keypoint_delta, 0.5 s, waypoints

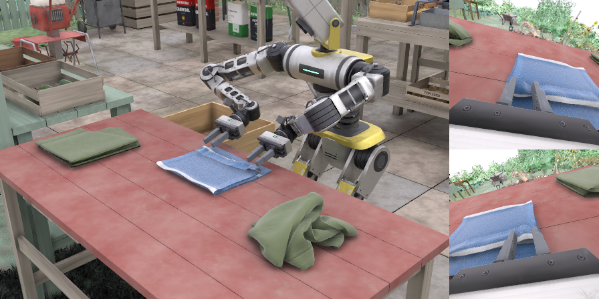R -73 767 1816, -72 31 -62, -65 0 76, 32. L 74 764 1644, -72 30 -62, -65 0 76, 32. Base. Camera 1609, -1 40 92, 100 3 0

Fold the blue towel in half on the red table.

R509483510506519506506518506 L515476511508525506508525506
